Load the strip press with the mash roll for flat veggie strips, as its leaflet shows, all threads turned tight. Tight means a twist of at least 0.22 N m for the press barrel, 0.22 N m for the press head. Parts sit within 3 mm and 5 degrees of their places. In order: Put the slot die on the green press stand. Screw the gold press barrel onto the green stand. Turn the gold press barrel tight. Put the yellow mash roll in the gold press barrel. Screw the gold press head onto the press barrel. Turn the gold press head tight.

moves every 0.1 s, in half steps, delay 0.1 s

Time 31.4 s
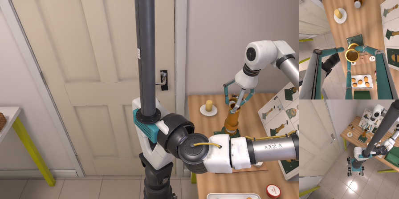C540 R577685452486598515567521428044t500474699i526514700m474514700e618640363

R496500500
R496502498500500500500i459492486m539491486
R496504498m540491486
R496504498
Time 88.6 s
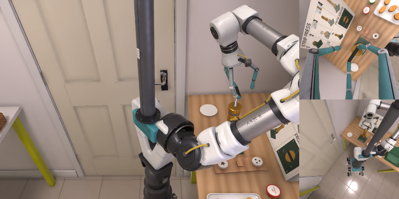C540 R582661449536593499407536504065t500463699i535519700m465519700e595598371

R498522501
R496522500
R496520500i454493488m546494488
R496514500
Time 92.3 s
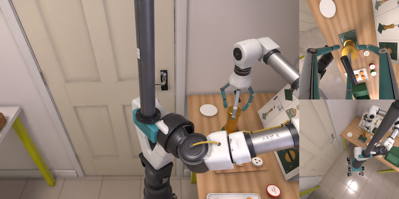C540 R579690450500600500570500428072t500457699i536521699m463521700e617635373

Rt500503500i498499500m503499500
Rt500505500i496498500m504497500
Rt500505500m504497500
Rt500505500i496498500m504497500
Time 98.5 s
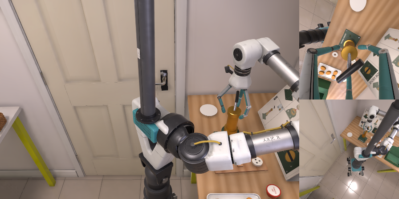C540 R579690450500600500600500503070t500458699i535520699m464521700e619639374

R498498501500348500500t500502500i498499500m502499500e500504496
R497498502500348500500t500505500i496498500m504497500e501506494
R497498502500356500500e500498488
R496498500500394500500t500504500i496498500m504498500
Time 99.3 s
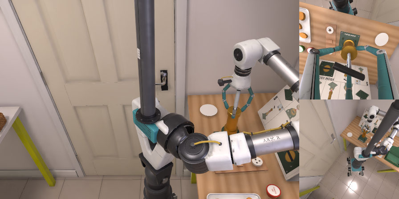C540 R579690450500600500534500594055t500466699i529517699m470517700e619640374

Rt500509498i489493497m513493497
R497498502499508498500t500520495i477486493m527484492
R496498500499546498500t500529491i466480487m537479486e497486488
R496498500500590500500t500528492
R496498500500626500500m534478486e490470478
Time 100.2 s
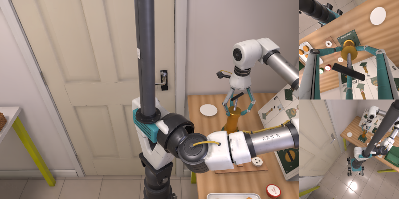C540 R579690450500600500590500544051t500468698i527515699m473518699e617634372

R496498500500652500500e486466478
R496498500500652500500
R496496500503652501500
R496496500503650501500e485470476
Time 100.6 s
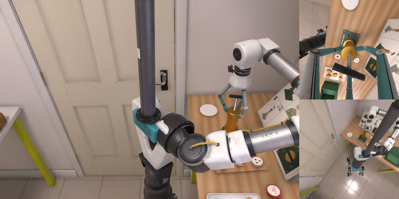C540 R579690450500600500593500464051t500469698i527516699m473517699e615629370

R496496500502650499500
R496498500500652500500
R494498502500652500500e481464481
R496496500501652502500t500526493i465482487m532475487
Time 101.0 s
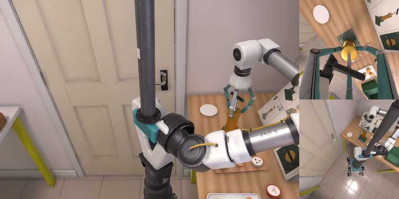C540 R579690450501600500537500407051t500468698i527516699m473517699e612623369

R494498502502652499500
R494498502502652499500e478466481
R494498502502650499500
R494496502500650500500e475462483
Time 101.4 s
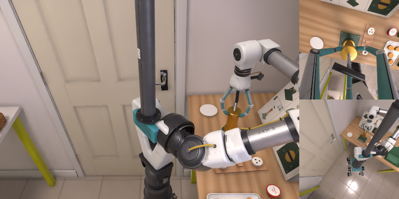C540 R579691449500600500456500410051t500468698i527516699m473517699e609617367

R495496503501650502500
R495496503500652500500
R495498503502652499500e469458485
R495498503502652499500
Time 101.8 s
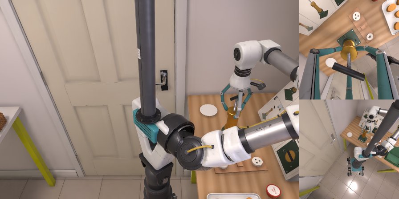C540 R579691449500600500404500471051t500468698i527516699m472516699e605611366

R495498503502652499500
R497496502500652500500e481478489
R497498502500644500500t500520495i474487491m525481491
R497498502500610500500t500507499i491496498m509494498
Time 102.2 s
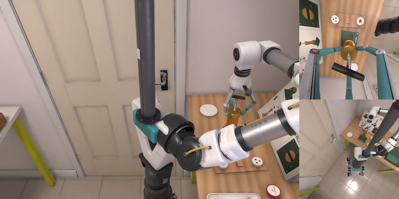C540 R579691449500600500414500551051t500468698i526515699m472516699e600604365

R497496502500572500500t500499500i501500500m500501500
Rt500499500i501501500m499501500
Rt500499500i501501500m499501500
Rt500499500i501502500m498500500
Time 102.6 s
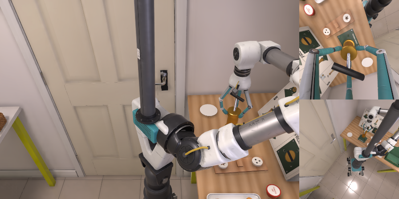C540 R578691450500600500448500586055t500465699i529516699m471518699e597602365

Rt500495500i506504500m494502500
Rt500492500i507504500m494503500
Rt500495500
R497498499500492500500t500499501
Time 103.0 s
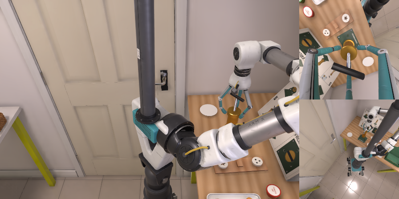C540 R578690450500600500450500587066t500460699i534519699m466520699e597602364

R497498499500454500500
R496498500500410500500
R498500501499374498500
R497500502501358497500e536546501
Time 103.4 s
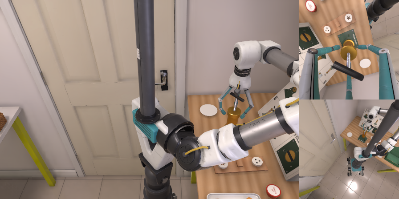C540 R578690450500600500434500575070t500459700i536520699m464521699e599604364

R498498501501350497500
R496498500500348500500
R497498499500348500500e530546502
R498498501499348498500
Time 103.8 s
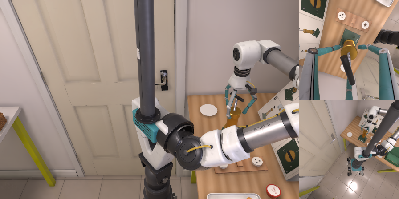C540 R578691450500600500400500506070t500459700i536520699m464521699e605611365

R497498499499348498500
R496498500499348498500e525542503
R496498500500348500500
R496498500500348500500
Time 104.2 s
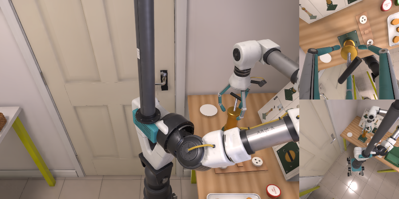C540 R579691450500600500429500430070t500459700i536520699m464521699e609618367

R496498500500348500500e521540503
R497498499499348498500
R497498502499348498500
R498498501499348498500e518538505
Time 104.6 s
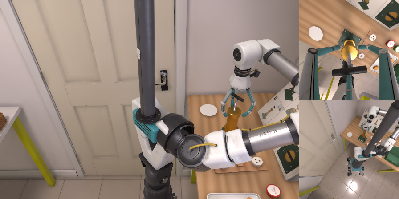C540 R578691450500600500504500400070t500459700i536520699m464521699e612624368

R497498502500348500500
R497498499500348500500
R496498500500346500500e516540506
R497498499500346500500
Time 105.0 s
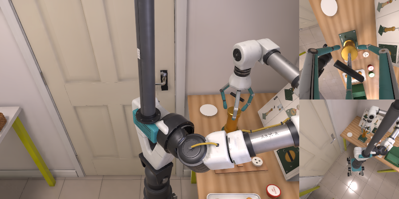C540 R579691450500600500576500435070t500459700i536520699m464521699e615629370

R496498500499348498500e512530504
R497498502499348498500
R496498500499348498500
R496498500500348500500t500503500i498499501m502499500e512538507
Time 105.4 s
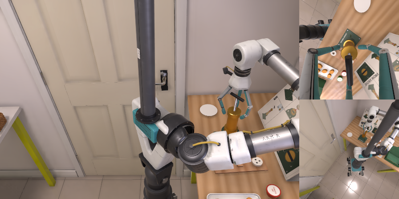C540 R579691450500600500599500513070t500459700i536520699m464521699e617634372

R498498501500348500500t500505500i496498501m504497500
R498498501500354500500t500505500i496498500e507530507
R497498502499394498500t500505500i495497500m504498500
R496498500499438498500t500505500i495497500m504498500
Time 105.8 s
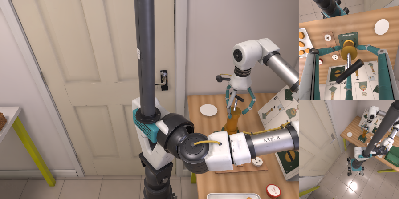C540 R579690450500600501557499582062t500463700i533519700m467518699e619640374

Rt500505500m504498500
Rt500501500i495497500m501500500
Ri495497500
Rt500511497i488493497m513493497
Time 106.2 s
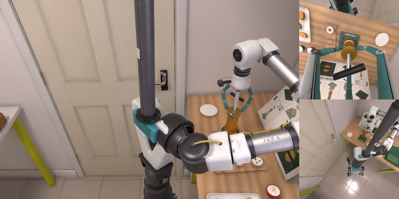C540 R578690450500600500533500594055t500467700i528516700m469517700e619641375

R498498501500508500500t500523494i476486492m526485492
R498498501500546500500t500531491i465480486m537479487
R498498501500590500500
R497498502500626500500t500529491m534479487e494478483
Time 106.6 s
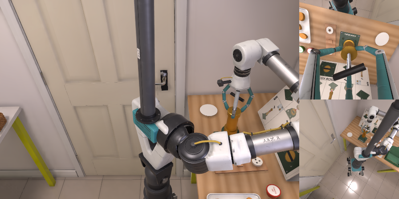C540 R579691450500600500539500592051t500468699i527515700m471517699e619641375

R497498502500642500500i464482486
R496498500500648500500e492472477
R497498499501650502500
R497498499501652502500e488470477
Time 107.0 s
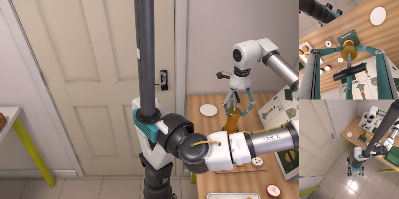C540 R579691450500600500585500553051t500469699i527515700m471517699e618637373

R497498499501652502500
R497498499500652500500e486464478
R497498499500650500500t500527492m534477487
R496498500500650500500
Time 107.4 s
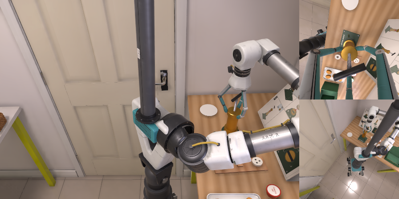C540 R579691450500600500593500464051t500469699i527515700m472517699e616631371

R494498499501650502500e487472480
R494498499501652502500
R494498499503652501500
R494498499503652501500e481468479
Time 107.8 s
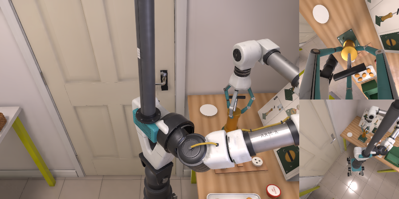C540 R579691450500600500546500411051t500469699i527515700m472517699e614626369

R493498500503652501500
R493498500501652502500i463482486m533477487
R494498502500650500500e480466487
R494498502500650500500
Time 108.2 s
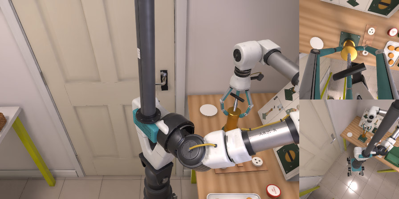C540 R579691450500600500456500410051t500469699i527515699m472517699e611620367

R494498502502650499500e475460483
R492498503502652499500
R494498502502652499500
R493498504502652499500e471462485
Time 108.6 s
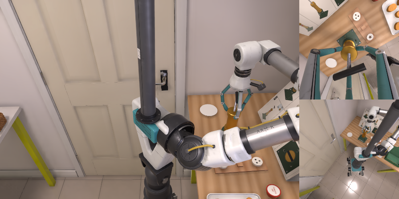C540 R579691449500600500404500471051t500469699i527515699m471516699e607614366

R495498503502650499500e467458486
R495498503500650500500
R495498503500644500500t500521495i472486491m526483492
R496498505500612500500t500507499i490495498m509494498
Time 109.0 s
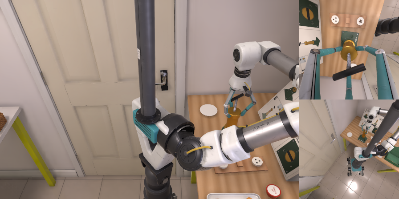C540 R579691449500600500414500550051t500469699i527515699m471516699e602607365

R498498504502572499500t500499500i501500500m500501500
R497498502502536499500i501501500m499501500
R497498502t500499500i501502500m498501500
R496498500500506500500t500499500i501502500m498501500
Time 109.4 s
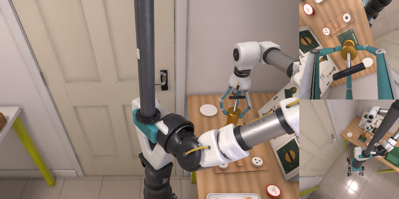C540 R579691450500600500448500585055t500466699i529515700m470517699e599603365

Rt500495500i505504500m495502500
Rt500493500i507505500m495503500
Ri505504500
Rt500498500
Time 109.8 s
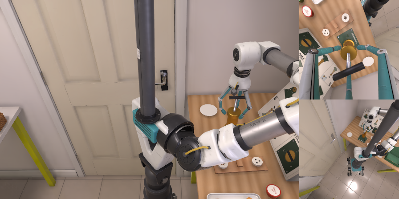C540 R578691450500600501450500587066t500461699i534519700m466519699e599603364

hold
R497498499
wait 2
R497498499499454498500e511514495
R497498499499408498500
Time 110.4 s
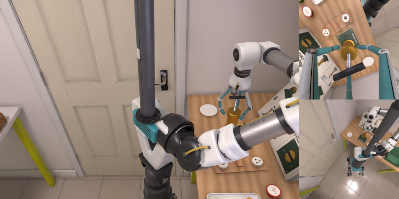C540 R578691450500600501450500586070t500458699i536521700m464520699e599603364

R497498499499370498500
R498498501500354500500e536548501
R498498501500350500500
R497498502500348500500
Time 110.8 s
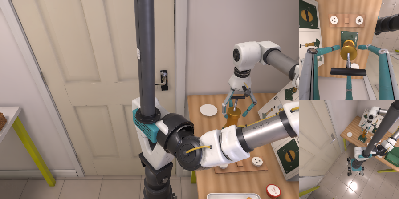C540 R579691449500600500407500536070t500458699i536521700m464520699e603608365

R496498500499348498500e530544502
R497498499499348498500
R497498499499348498500
R496498500500348500500e525544503
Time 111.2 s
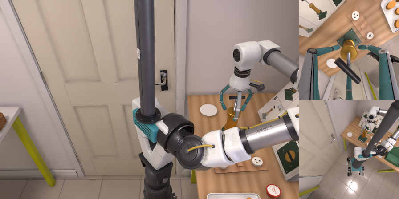C540 R579691449500600500410500455070t500458699i536521700m464520699e608615366

R496498500500348500500
R497498502500348500500e521538503
R496498500499348498500
R497498499499348498500
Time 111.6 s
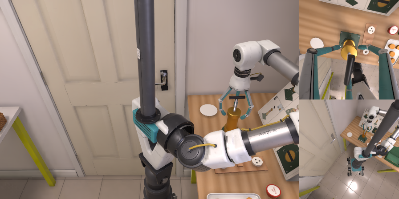C540 R578691449500600500473500404070t500458699i536521700m464520699e611621367

R496498500500348500500e518538503
R498498501500348500500
R498498501500348500500
R497498499500348500500e515538505
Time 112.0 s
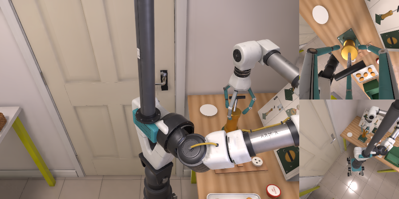C540 R578691449500600500553500415070t500458699i536521700m464520699e614627369

R496500500500346500500
R496498500500346500500
R496498500500348500500e513536506
R498498501499348498500
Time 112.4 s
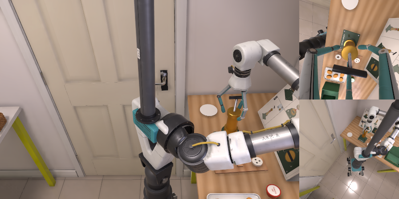C540 R578691449500600500598500483070t500458699i536521700m464520699e617633371

R497498502499348498500e512532507
R496498500499348498500t500502501i498498500m502499501
R497498502500348500500t500505501i496497500m504498501e510534505
R497498499500354500500t500505500i496497500m504498500
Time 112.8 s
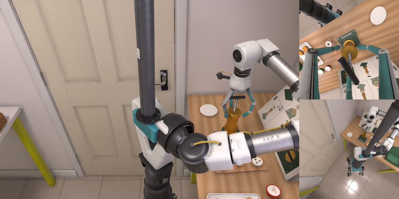C540 R579691449500600500579500561068t500460700i535520700m465520700e618638373

R497498499500394500500t500506500i495497500m505497500
R497498499500438500500t500506500i495497500m505497500
Rt500505500i495497500m505497500
Rt500501500i499499500m502500500
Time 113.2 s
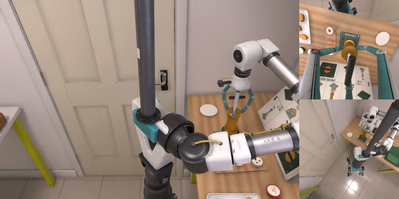C540 R579691449500600500535500594055t500467700i530517700m470517700e620642375

Rt500511497i487491496m515493496
Rt500522494i474484491m528486491
R496498500499508498500t500529491i464478486m537480486
R496498500500544500500
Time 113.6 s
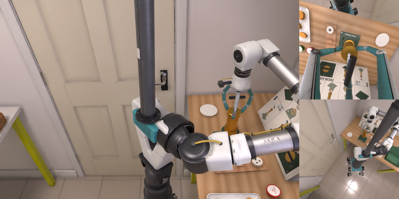C540 R579691449500600500533500594052t500469699i528517699m471516699e620642375

R497498502500586500500e495482484
R497498502500618500500
R497498502500634500500
R497498502500640500500e491474482
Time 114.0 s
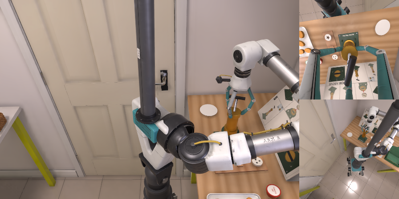C540 R579691449500600500571500571051t500469699i528517699m472517699e619640374

R497498502500644500500
R497498502500644500500e489468479
R497498502500644500500
R497498499500644500500
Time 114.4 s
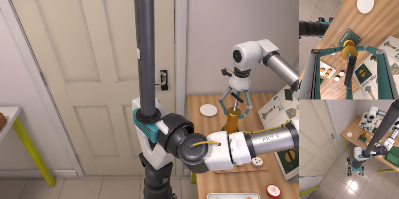C540 R578692449500600500600500501051t500469699i528517699m472517699e617635372

R497498499500644500500e489472479
R497498499500644500500
R497498499500644500500i465479487m533479487
R497498499500644500500e487470480
